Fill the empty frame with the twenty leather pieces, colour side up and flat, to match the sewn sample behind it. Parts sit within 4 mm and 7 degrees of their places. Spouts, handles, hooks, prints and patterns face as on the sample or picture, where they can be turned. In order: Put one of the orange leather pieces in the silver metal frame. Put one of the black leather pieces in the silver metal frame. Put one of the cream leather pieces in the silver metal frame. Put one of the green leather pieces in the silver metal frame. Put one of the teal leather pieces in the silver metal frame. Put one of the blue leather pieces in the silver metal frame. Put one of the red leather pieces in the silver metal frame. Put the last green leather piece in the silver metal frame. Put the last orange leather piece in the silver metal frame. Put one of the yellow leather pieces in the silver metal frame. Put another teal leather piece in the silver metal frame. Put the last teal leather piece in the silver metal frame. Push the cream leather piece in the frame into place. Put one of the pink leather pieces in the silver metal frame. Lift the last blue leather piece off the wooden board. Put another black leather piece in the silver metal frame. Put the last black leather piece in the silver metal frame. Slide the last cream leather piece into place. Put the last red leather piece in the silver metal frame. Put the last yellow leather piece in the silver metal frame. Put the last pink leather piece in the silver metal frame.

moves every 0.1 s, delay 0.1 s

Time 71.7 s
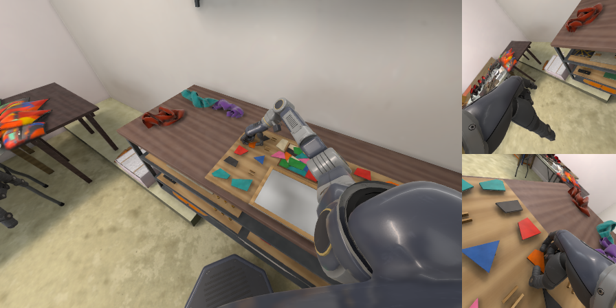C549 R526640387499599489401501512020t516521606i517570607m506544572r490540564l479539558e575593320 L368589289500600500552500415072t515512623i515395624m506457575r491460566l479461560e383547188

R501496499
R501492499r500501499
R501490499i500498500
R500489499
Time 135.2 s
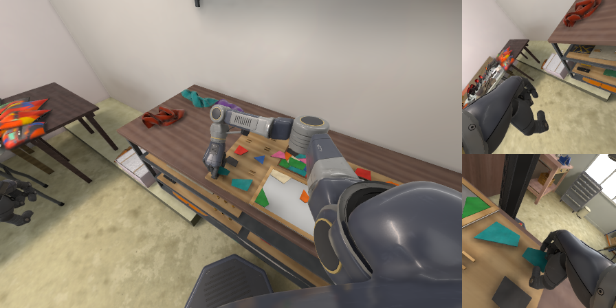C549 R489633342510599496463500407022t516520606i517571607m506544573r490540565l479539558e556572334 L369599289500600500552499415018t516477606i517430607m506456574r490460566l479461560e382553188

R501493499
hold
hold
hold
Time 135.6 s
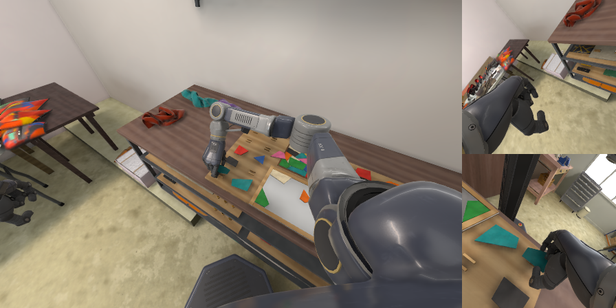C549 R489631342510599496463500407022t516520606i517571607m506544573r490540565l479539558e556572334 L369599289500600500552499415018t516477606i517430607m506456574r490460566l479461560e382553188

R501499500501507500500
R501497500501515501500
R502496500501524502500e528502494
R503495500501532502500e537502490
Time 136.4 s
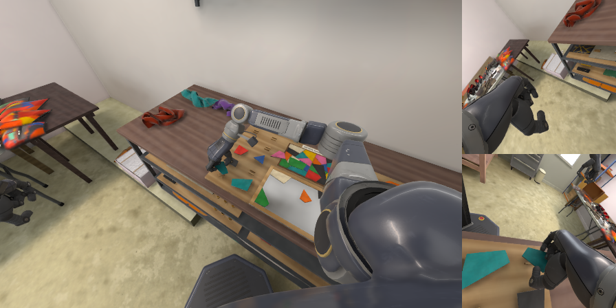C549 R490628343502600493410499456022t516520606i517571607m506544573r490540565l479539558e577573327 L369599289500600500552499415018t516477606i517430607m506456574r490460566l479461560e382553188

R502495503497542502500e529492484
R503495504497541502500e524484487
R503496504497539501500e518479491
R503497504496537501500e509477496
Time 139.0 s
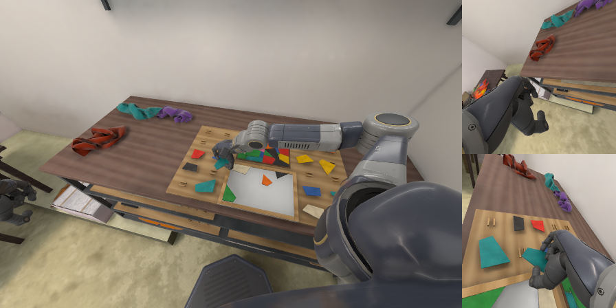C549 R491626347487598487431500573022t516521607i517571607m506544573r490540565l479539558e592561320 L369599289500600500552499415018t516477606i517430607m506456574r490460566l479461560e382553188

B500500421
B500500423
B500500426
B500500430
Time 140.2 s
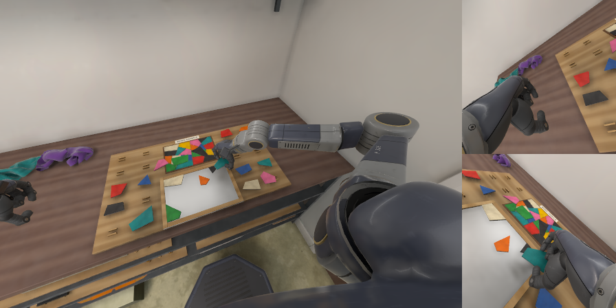C549 R491626347487598487431500573022t516521607i517571607m506544573r490540565l479539558e592561320 L369599289500600499552499415018t516477606i517430607m506456574r490460566l479461560e382553188

hold
R497501498 B500500500
R495504498500499500500
R493512497500498500500
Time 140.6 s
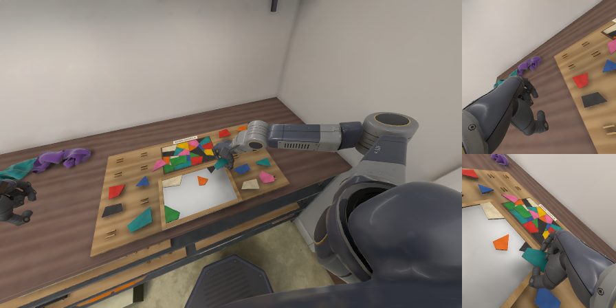C549 R490626347487598487431500573022t516521607i517571607m506544573r490540565l479539558e592561320 L369599289500600500552499415018t516477606i517430607m506456574r490460566l479461560e382553188

R493518497
R494518497500499501500
R497514498500499501500
R499507499500499500500
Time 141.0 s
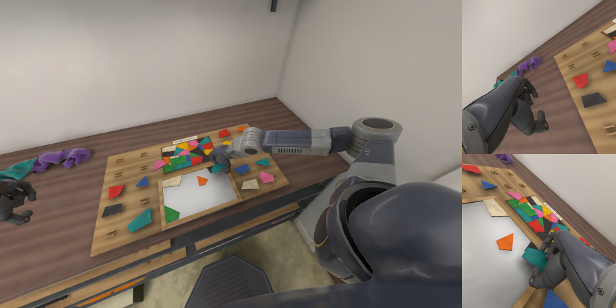C549 R487632346487598487430500571022t516521607i517571607m506544573r490540565l479539558e589566322 L369599289500600500552499415018t516477606i517430607m506456574r490460566l479461560e382553188

hold
hold
R501502499500500501500
R501504499
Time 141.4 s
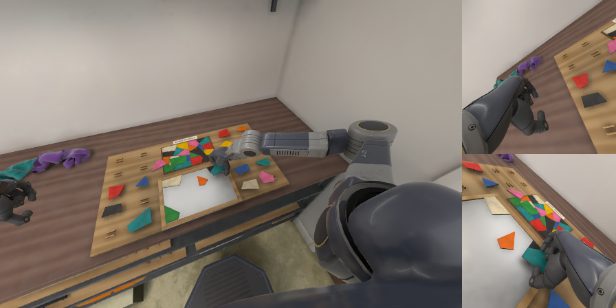C549 R487634346487598487429500570022t516521607i517571607m506544573r490540565l479539558e589568322 L369599289500600500552499415018t516477606i517430607m506456574r490460566l479461560e382553188

R502504500500500501500
R502503500
R501502499
hold
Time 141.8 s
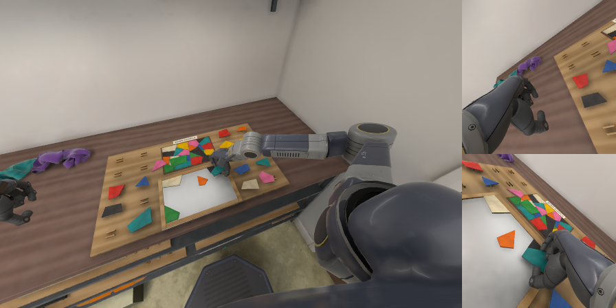C549 R487636346486598486429500570022t516521607i517571607m506544573r490540565l479539558e589570321 L369599289500600500552499415018t516477606i517430607m506456574r490460566l479461560e382553188

hold
Rt500499500i500501500
Rt500497500i500502500
Rt498496500i499504500
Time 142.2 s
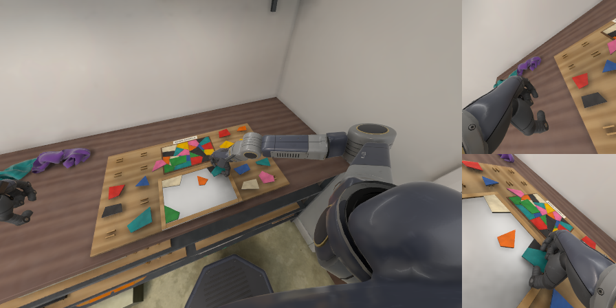C549 R487636346486598486429500570022t516520607i517572607m506544573r490540565l479539558e589570321 L369599289500600500552499415018t516477606i517430607m506456574r490460566l479461560e382553188

Rt499496501i499506501m500500501
Rr500500501l500500501
Ri500503500m500500501
hold
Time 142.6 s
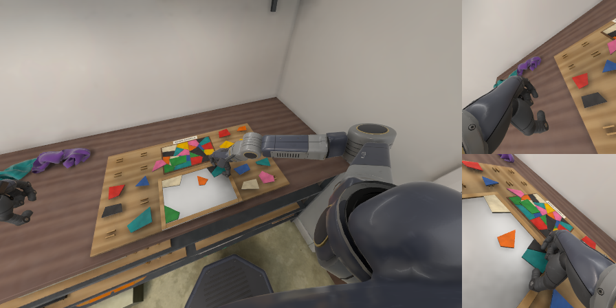C549 R487636346486598486429500570030t515516607i516577608m506544573r490540565l479539558e589570321 L369599289500600500552499415018t516477606i517430607m506456574r490460566l479461560e382553188

R501496500e498494502
R502490500501500500500t501502499i500498500
R506480499502504498500t500500501i500499500
R514472499503508495500t501501499i500498500
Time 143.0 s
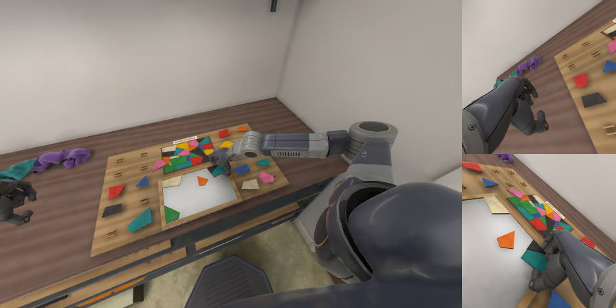C549 R487634346486598487430499571029t516516607i516577608m506544574r490540566l479539559e590567321 L369599289500600500552499415018t516477606i517430607m506456574r490460566l479461560e382553188

R530476500504511493500t500501499i500499500e513479492
R544486501505512492500e523482483
R547500501505512493500e524493479
R543511502505512494500e519502481
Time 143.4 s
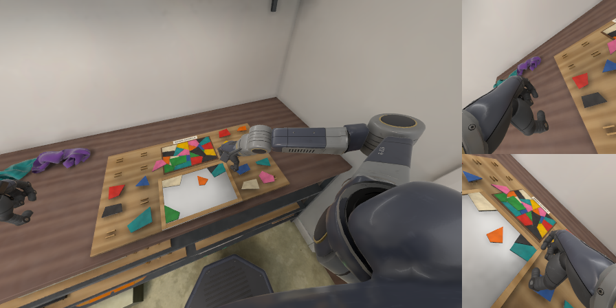C549 R499625347494600495441501580028t516517606i516576608m506544574r490540566l479539559e596560317 L369599289500600500552499415018t516477606i517430607m506456574r490460566l479461560e382553188

R530516501504509495500
R516516500503506496500
R506510500
R502504499500501499500
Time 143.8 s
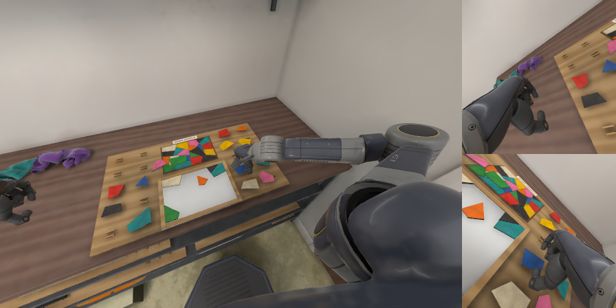C549 R513631348501600501453499588028t516517606i516576608m506544574r490540566l479539559e601563311 L369599289500600500552499415018t516477606i517430607m506456574r490460566l479461560e382553188

R501500499
hold
R500500500
R500505500
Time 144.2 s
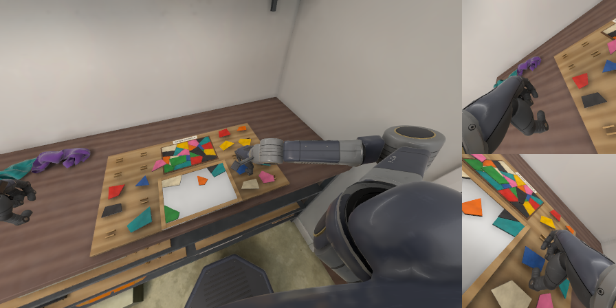C549 R513632348502600501453500588028t516517606i516576608m506544574r490540566l479539559e601564311 L369599289500600500552499415018t516477606i517430607m506456574r490460566l479461560e382553188

R500510499
R501512499
R501511499
R501508499500501501500
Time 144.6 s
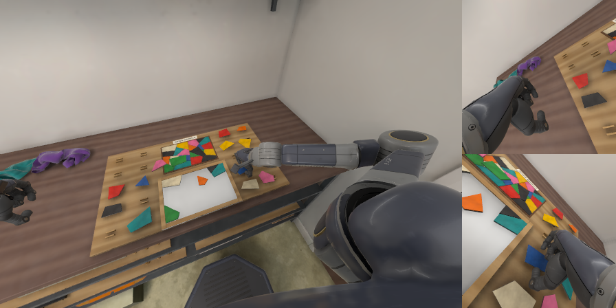C549 R513636348502600501453500588028t516517606i516576608m506544574r490540566l479539559e601566311 L369599289500600500552499415018t516477606i517430607m506456574r490460566l479461560e382553188

R501504499
R501501500500500500500
hold
R500500499
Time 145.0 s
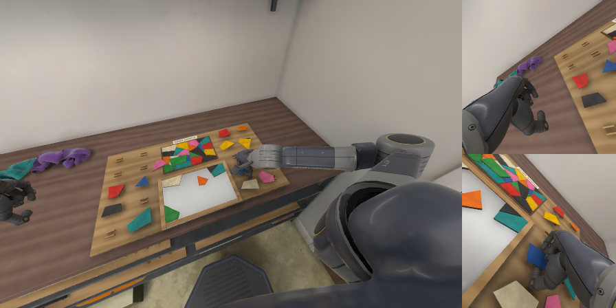C549 R513638348501600501454500589028t516517606i516576608m506544574r490540566l479539559e601569311 L369599289500600500552499415018t516477606i517430607m506456574r490460566l479461560e382553188

Rt501504500i501496500
Rt501505500i501495500
Ri501495500
Ri500495500
Ri500498500
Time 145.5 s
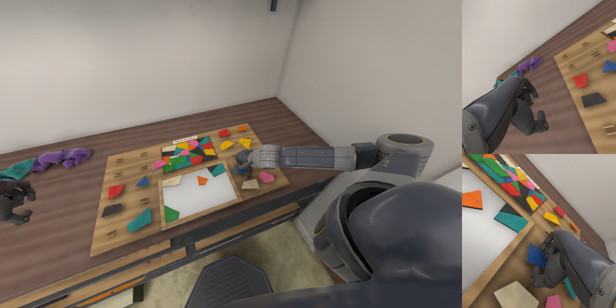C549 R513638348501600501454500589021t517522606i517571608m506544574r490540566l479539559e601569311 L369599289500600500552499415018t516477606i517430607m506456574r490460566l479461560e382553188

Rt500497500i500500499
Rm500500499r500500499l500500499
Rt500500499i500498500
Rt500502500
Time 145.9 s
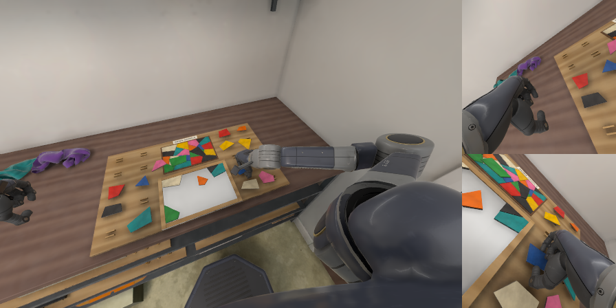C549 R513638348501600501454500589023t517519606i517571607m506544573r490540565l479539559e601569311 L369599289500600500552499415018t516477606i517430607m506456574r490460566l479461560e382553188

R501497499r500500499
R501494499
R500492500e500492502
R500491500t500501500i500499500e499490503
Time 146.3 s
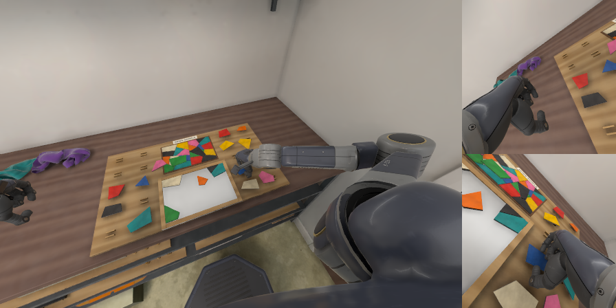C549 R513637348501600501454500589020t517521607i517569608m506544573r490540564l479539558e601567311 L369599289500600500552499415018t516477606i517430607m506456574r490460566l479461560e382553188

R500490499
R501489499i500499500m500500499
R501489499t500503500i500499500m500500501r500500502l500500501
R501492499t500501500r500500501
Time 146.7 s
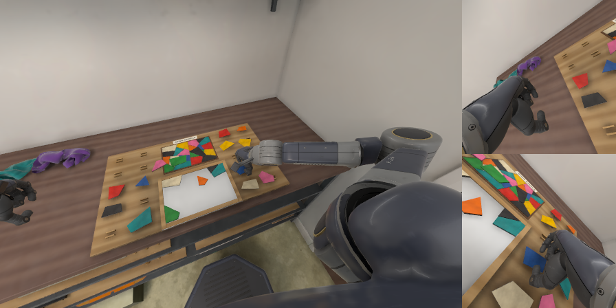C549 R513633348501600501454500589019t517522607i517568608m506544573r490540564l479539558e601564311 L369599289500600500552499415018t516477606i517430607m506456574r490460566l479461560e382553188

R501495500m500500501
Rt500501500i500499500m500500501
Rm500500499
Rm500500501r500500501
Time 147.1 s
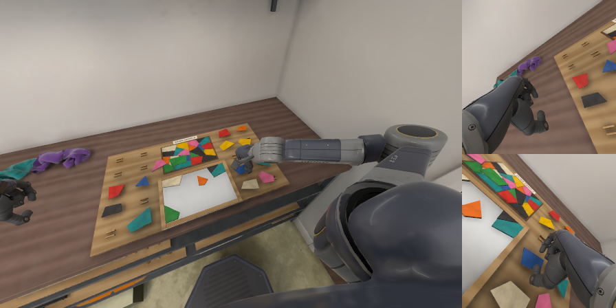C549 R513631348501600501454500589015t517525607i517567608m506543573r490540566l478539559e602563311 L369599289500600500552499415018t516477606i517430607m506456574r490460566l479461560e382553188

hold
Rt500499500i500501500m500500501
R501500499500499500500t500496500i500505500
R501502499t499493500i499509500
R501505499500499500500t499494500i499508500
R501505499t500496500
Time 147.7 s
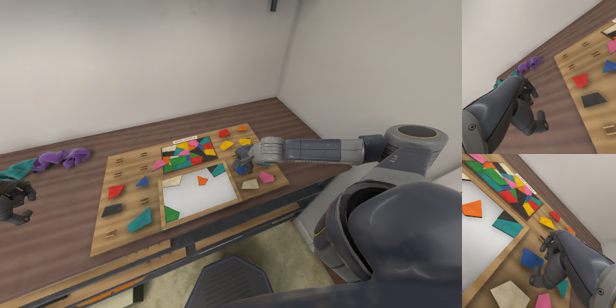C549 R513631348501600501453500588022t516521607i517572608m506543574r490540566l478539559e602563311 L369599289500600500552499415018t516477606i517430607m506456574r490460566l479461560e382553188

hold
hold
R500499499
hold
hold
R500499499
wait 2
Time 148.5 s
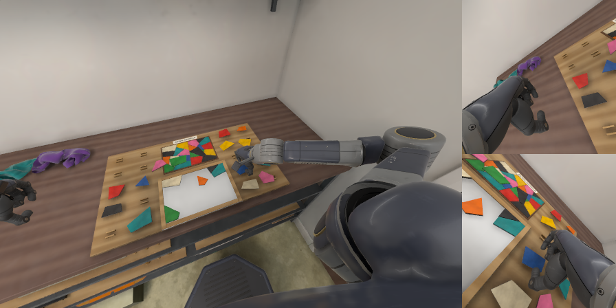C549 R513632348501600501452500588028t517517607i516576608m506543574r490540566l478539559e602564311 L369599289500600500552499415018t516477606i517430607m506456574r490460566l479461560e382553188

R500505499
R501510499
R501512499
R501512499
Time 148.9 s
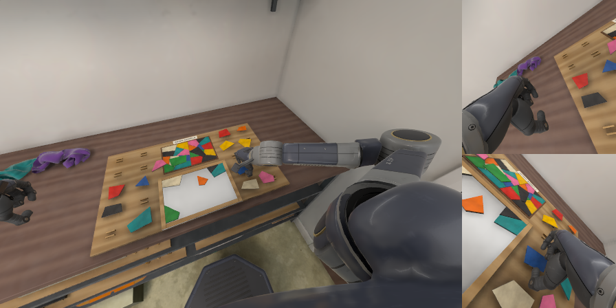C549 R513635348501600501452500588028t516517607i516576608m506543574r490540566l478539559e602565311 L369599289500600500552499415018t516477606i517430607m506456574r490460566l479461560e382553188

R501508499
R501504499
hold
hold
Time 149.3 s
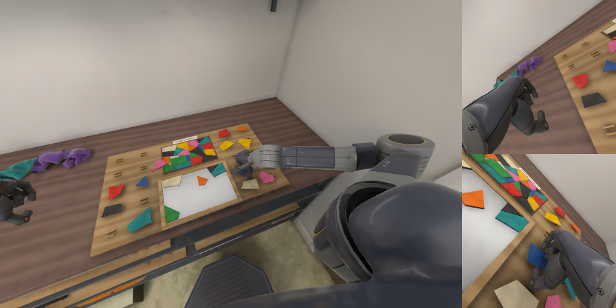C549 R513638348501600501452500588028t516517607i516576608m506543574r490540566l478539559e601569310 L369599289500600500552499415018t516477606i517430607m506456574r490460566l479461560e382553188

Rt500504500i500496500
Rt500505500i500495500
Ri500495500
Ri501495500
Rt500499500i500499500
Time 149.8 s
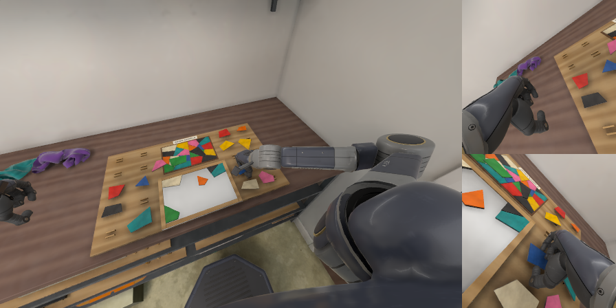C549 R513638347501600501452500588021t516522607i517571608m506543574r490540566l478539559e601569310 L369599289500600500552499415018t516477606i517430607m506456574r490460566l479461560e382553188

Rt500498500m500500499r500500499
hold
Rt500501499i500498499r500500498l501500499
Rm500500499
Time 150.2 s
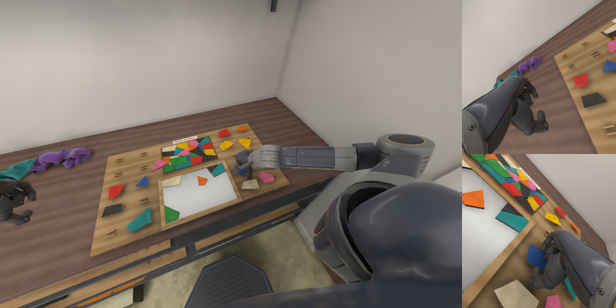C549 R513638347501600501452500588022t516520607i517571608m506543573r490540565l478539559e601569310 L369599289500600500552499415018t516477606i517430607m506456574r490460566l479461560e382553188

R501498500t500501500
R501495500
R500492499
R500491499e499490503
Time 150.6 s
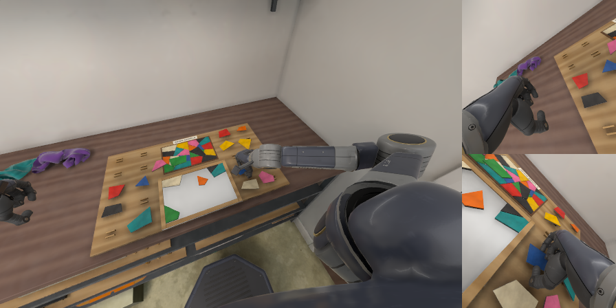C549 R513637348501600501452500588021t516521606i517569607m506543573r490540564l479539558e601568310 L369599289500600500552499415018t516477606i517430607m506456574r490460566l479461560e382553188

R500490499i500499500e498490503
R500489499
R501489499
R501491499t500501500
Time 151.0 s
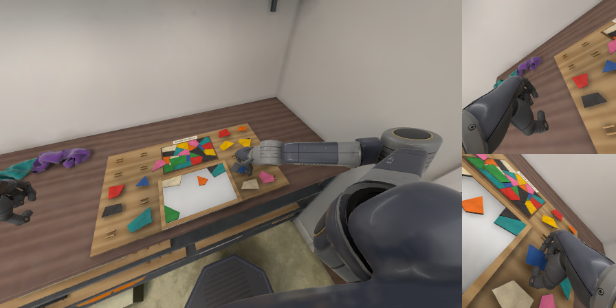C549 R513633348501600501452500588021t516521607i517569607m506543573r490540564l479539558e601564311 L369599289500600500552499415018t516477606i517430607m506456574r490460566l479461560e382553188

hold
hold
hold
hold
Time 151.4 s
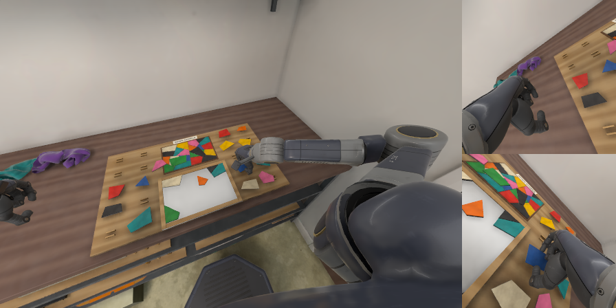C549 R513631347501600501452500588020t516521607i517569607m506543573r490540564l479539558e602563311 L369599289500600500552499415018t516477606i517430607m506456574r490460566l479461560e382553188

hold
R502500500
hold
hold
hold
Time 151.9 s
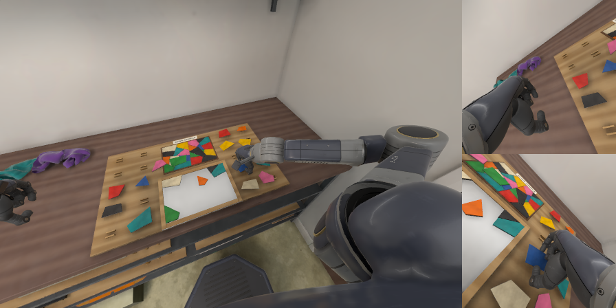C549 R513631348501600501452500588020t516521607i517569607m506543573r490540564l479539558e602563311 L369599289500600500552499415018t516477606i517430607m506456574r490460566l479461560e382553188

R498494498500494500500
R496489496500486500500
R490487492500477499500
R483488488500471499500e492466507
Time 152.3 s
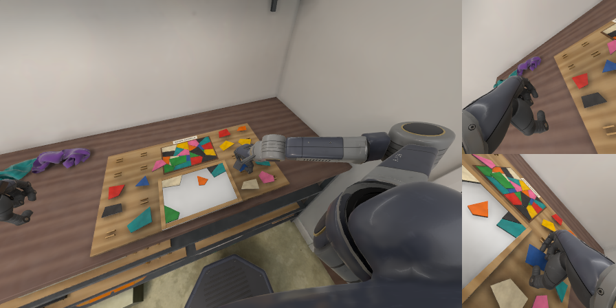C549 R512629347502600501444500583020t516521607i517569607m506543573r490540564l479539558e603559310 L369599289500600500552499415018t516477606i517430607m506456574r490460566l479461560e382553188

R478490484499466499500e486465511
R475493482499463499500e483474513
R474495482499463500500e484494514
R474497482499463500500
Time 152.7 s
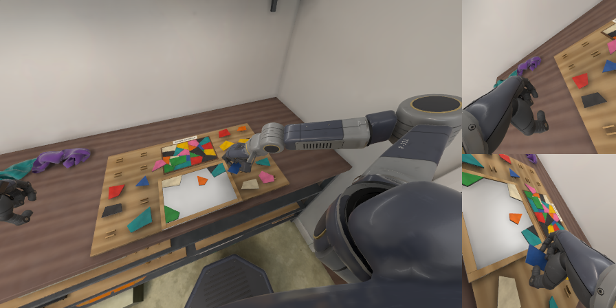C549 R503625341503600501411502546020t516521607i517569607m506543573r490540564l479539558e597546315 L369599289500600500552499415018t516477606i517430607m506456574r490460566l479461560e382553188

R474499481498462499500
R475500481498461499500
R474501481498461499500e470528522
R474502481499462499500e464522522
